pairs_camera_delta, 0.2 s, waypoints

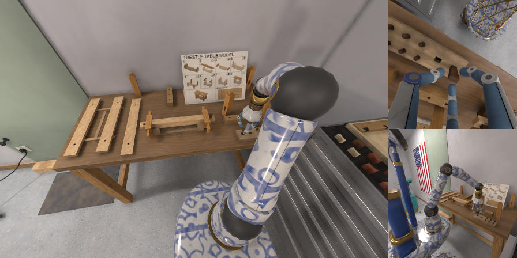R 272 -4 743, 0 64 77, -99 11 -9, 34, tips 0 -25 146, 22 13 147, -22 13 147. Base. Camera 643, 0 -63 -77

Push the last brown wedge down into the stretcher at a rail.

position x=+0 y=+0 z=+0 grip=-15 thumb thumb_x=+0 thumb_y=+10 thumb_z=+1 index index_x=-6 index_y=-4 index_z=+1 middle middle_x=+6 middle_y=-4 middle_z=+1 | base forward=+0 left=+0 turn_left=+0.0
